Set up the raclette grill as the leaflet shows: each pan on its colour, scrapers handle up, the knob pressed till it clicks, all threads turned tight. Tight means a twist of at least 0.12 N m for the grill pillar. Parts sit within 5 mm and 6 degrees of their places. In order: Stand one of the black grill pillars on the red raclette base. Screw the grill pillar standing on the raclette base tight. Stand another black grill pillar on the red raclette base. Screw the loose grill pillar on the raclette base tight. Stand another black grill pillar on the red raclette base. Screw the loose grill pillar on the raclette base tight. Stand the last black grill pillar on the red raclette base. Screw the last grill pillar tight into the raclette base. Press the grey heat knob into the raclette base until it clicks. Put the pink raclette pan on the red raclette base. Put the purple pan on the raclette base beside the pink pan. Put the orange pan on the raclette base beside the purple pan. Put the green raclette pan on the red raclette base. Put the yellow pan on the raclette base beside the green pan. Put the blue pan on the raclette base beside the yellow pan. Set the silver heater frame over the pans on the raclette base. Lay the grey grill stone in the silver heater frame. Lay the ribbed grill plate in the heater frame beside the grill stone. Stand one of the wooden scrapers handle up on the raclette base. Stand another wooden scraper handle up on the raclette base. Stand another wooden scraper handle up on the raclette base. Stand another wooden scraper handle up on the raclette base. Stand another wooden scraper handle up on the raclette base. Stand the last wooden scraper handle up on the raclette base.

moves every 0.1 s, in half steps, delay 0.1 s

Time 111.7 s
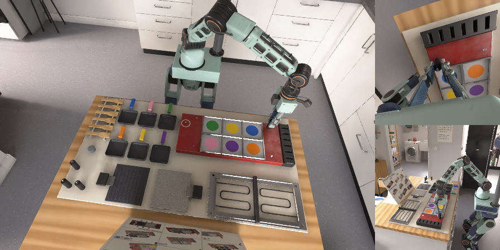C555 R604706395500600500477500403020e533609439

R497502501500616500500e517488519
R497502501502616501500
R497502501502616501500
R499502502499616502500
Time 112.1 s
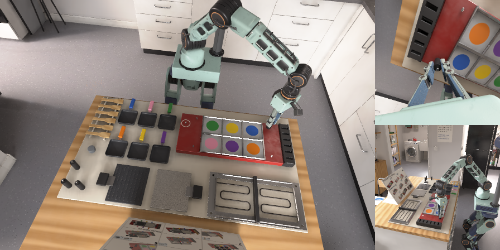C555 R604706395500600500410500457020e538606443

R499502502499616502500
R499502502500616500500
R499502502500616500500
R499502502502616501500
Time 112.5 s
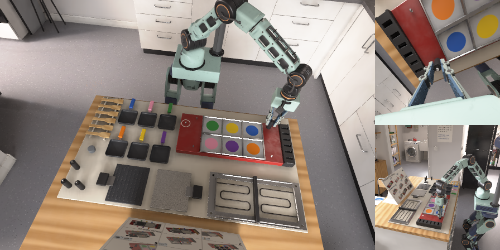C555 R604706395500600499410500543020e542604449

R499502502500618500500e518498515
R499504502499616502500
R501504503501618503500
R502504501500616500500
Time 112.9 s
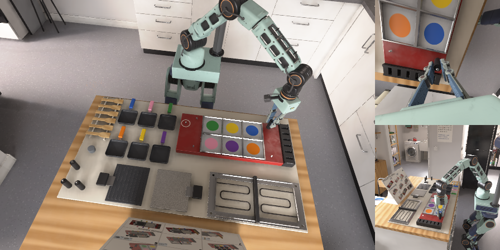C555 R604706395500600500477500597020e547603453

R500504500500616500500
R500504500500612500500
R500504500499584502500
R500504500501556503500e533504522
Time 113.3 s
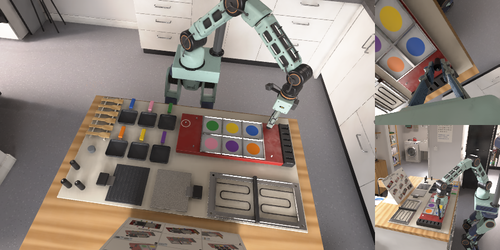C555 R604706395500600499557501582020e551602457

R500506500502546501500e556508541
R500506500499540502500e571516552
R500504500499526502500e550516539
hold
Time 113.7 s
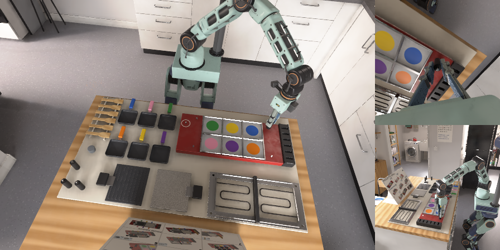C555 R604706395500600500581500559020e561604464

hold
hold
R500504500499498502510
R500504500499498502508
hold
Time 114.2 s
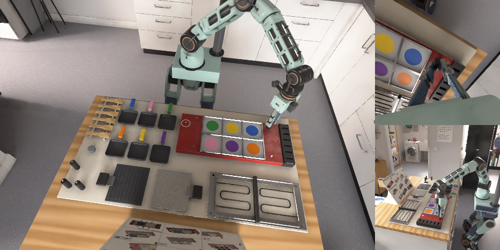C555 R604706395500600500582500557021e564605466

hold
R501500498500482500500
R501500498500448500500
R498500499500418500500
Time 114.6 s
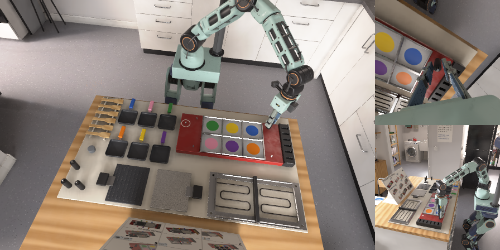C555 R604707395499600500579501562029e564605466

R499500502500396500500
R500500500500386500500
R500498500501382498500
R500498500501384498500
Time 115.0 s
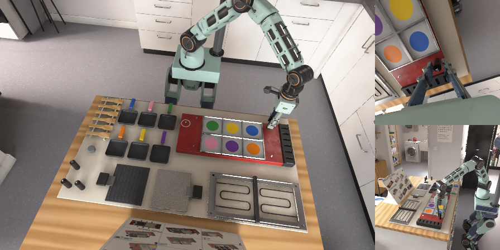C555 R604707395499600500516501599028e560604463

R500500500500384500500
R500502500500382500500
R501500498500382500500
R500498500500384500500
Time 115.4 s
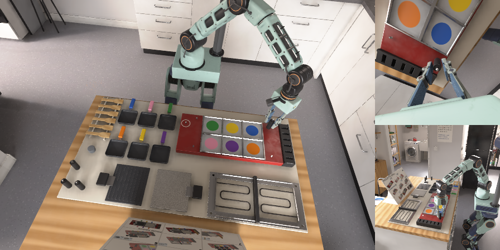C555 R604707395500600499433500574028e554603459

R500500500502386501500
R500500500502384501500
R500500500500384500500
R500500500500384500500
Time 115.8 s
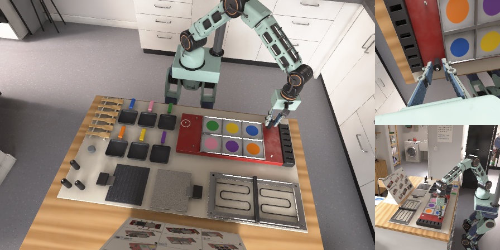C555 R604707395499600500400499495028e550603455

R500500500500384500500
R500500500502384501500
R500500500502384501500
R500500500501384498500
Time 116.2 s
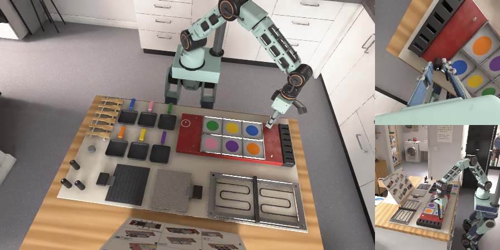C555 R604707395499600500441499419028e546603451

R500500500501384498500
R500500500500384500500
R500500500500384500500
R500500500500384500500
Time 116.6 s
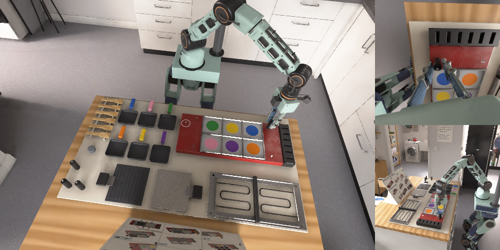C555 R604706395500600500525500403028e541605447

R500500500500382500500
R500500500500384500500
R500500500500384500500
R500500500500384500500
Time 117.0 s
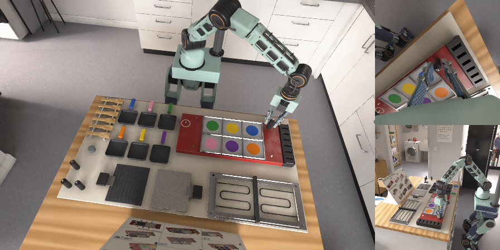C555 R604707395499600500591500459028e536607442

R500502500500384500500
R500500500500390500500
R500500500502400501500
R500500500502428501484
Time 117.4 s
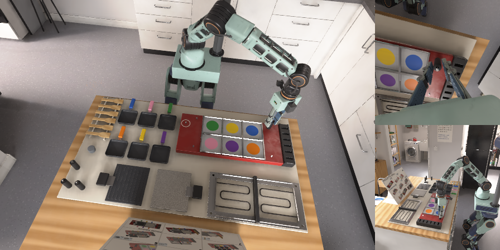C555 R604707395499600499590501544028e532610437

R500502500500464500500
hold
hold
hold
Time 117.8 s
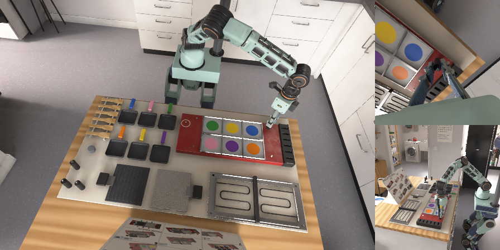C555 R604707395499600500570501571021e530612435

hold
hold
hold
R500500500500536500500
R500500500500576500500
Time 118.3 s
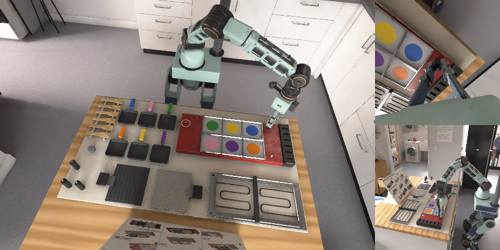C555 R604707395499600500573501569020e530612435

R500500500500600500500
R500500500500610500500
R500500500500616500500
R500500500500618500500
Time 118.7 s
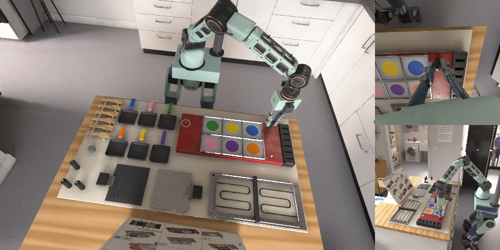C555 R604707395499600500600501498020e534609439

R500500500500618500500
R500500500499618502500
R500500500499616502500
R499500502499616502500
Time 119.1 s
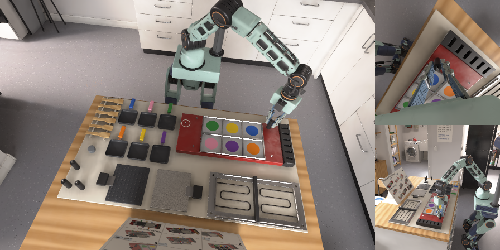C555 R604707395500600500569500428020e539606444

R499502502499618502500
R499502502499616502500
R500502500500616500500
R500502500500618500500
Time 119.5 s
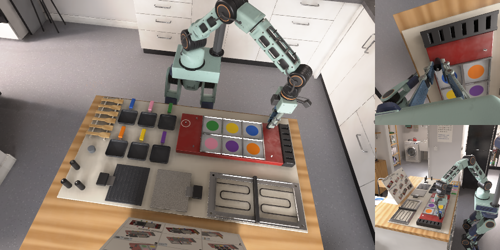C555 R604707395500600500477500403020e543604449

R499502502499618502500
R499502502499618502500
R499502502500616500500
R499502502500616500500
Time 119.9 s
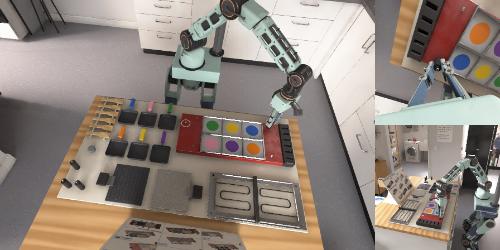C555 R604707395500600500410500457020e547603453

R500502500499618502500
R500502500500616500500
R499502502500616500500
R500502500500618500500
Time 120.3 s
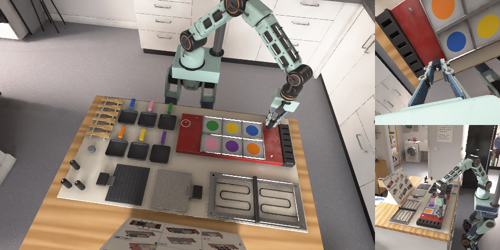C555 R604707395500600499410500543020e552603457

R500502500500618500500
R500502500500616500500
R500502500500616500500
R500502500500616500500
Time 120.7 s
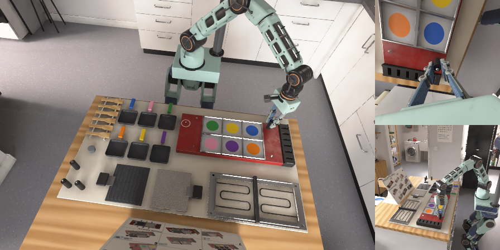C555 R604707395500600500477500597020e556603461

R500502500500616500500
R500504500500614500500
R500504500499606502500
R500504500502586501500e528510518
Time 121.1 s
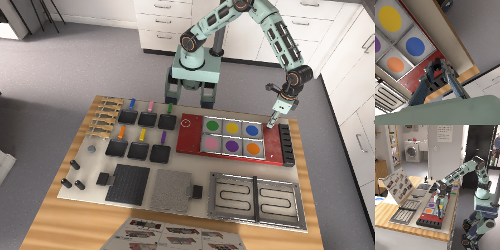C555 R604707395500600499560501580020e561604465

R500504500500550500500
R500502500499518502500
hold
hold
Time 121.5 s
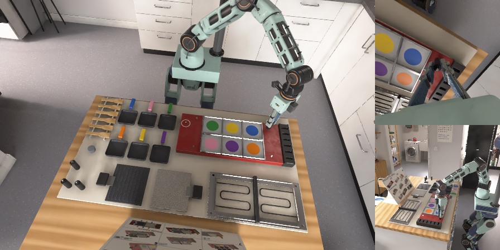C555 R604707395500600500582500557020e565605467

R498502499500498500510
R500502500500498500508
R500502500
hold
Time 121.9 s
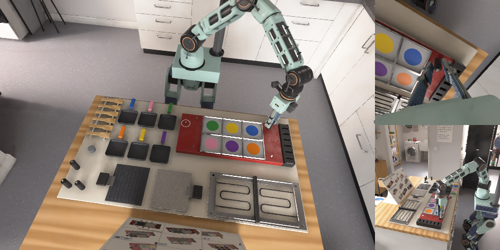C555 R604707395500600500582500557029e565605467

R500500500500494500500
R500500500500462500500
R500500500500428500500
R500498500500404500500
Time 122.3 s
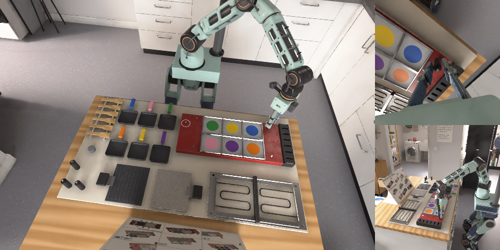C555 R604707395500600500569500573028e564605467

R500498500500390500500
R500500500500384500500
R500500500500384500500
R499500497500384500500
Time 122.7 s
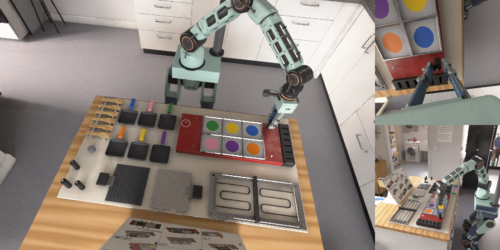C555 R604707395499600500492500600029e560603463

R499500497500384500500
R500500500500382500500
R499500502502382501500
R500500500502384501500
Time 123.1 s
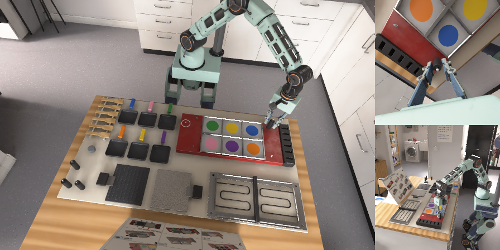C555 R604707395499600499417500556028e555603459

R501500498500384500500
R500500500500384500500
R499500502502384501500
R500500500502384501500
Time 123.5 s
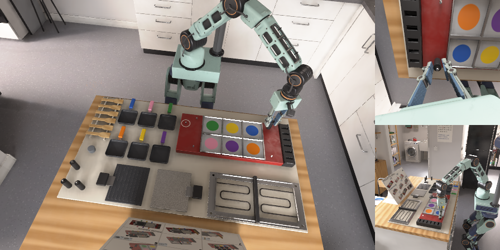C555 R604707395499600499404499472029e550603455

R501500498501382498500
R500500500501382498500
R499500502500384500500
R500500500500384500500
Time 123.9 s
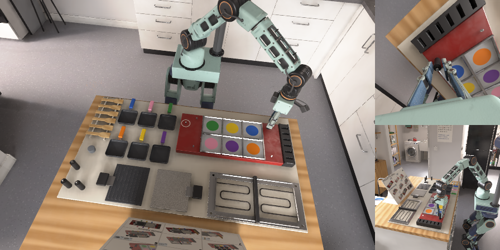C555 R604707395500600500462499407029e545603451

R500500500500384500500
R500500500500384500500
R500500500500384500500
R500500500502384501500
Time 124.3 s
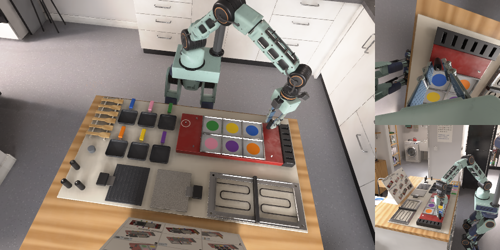C555 R604707395500600499548500412028e541605447

R500500500500384500500
R500500500500382500500
R500500500500382500500
R500500500500384500500
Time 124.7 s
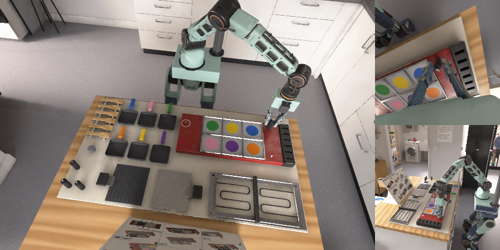C555 R604707395499600500598501482029e536607442

R500500500500386500500
R500500500500396500500
R500500500502412501484
R500500500502448501500
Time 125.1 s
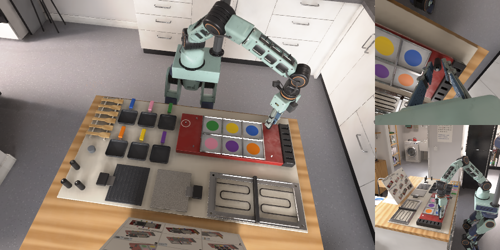C555 R604707395499600499580501560029e532610437

hold
hold
hold
hold
